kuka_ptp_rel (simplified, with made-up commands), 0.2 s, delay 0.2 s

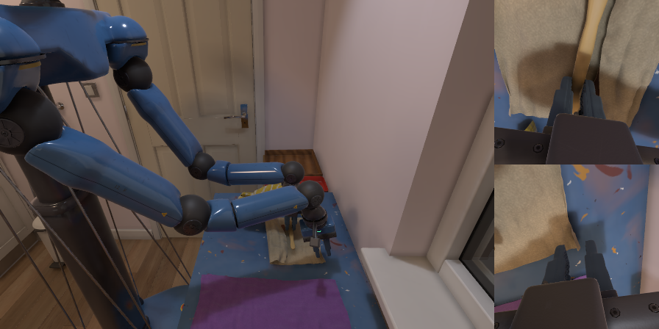R joints -19 36 57 -5 -81 -70, 666 -30 868, 24 0 -97, 97 0 24, 22. L joints -12 26 73 0 -98 -78, 579 106 848, 0 0 -100, -100 0 0, 14. Torso joints 708. Base. Camera 494 -612 1504, -7 87 -48, 100 6 -5

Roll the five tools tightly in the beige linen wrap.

L: PTP_REL {A1 -0.02, A2 0.09, A3 -0.95, A4 0.01, A5 0.86, A6 0.03}
L: GRIP(11.2)
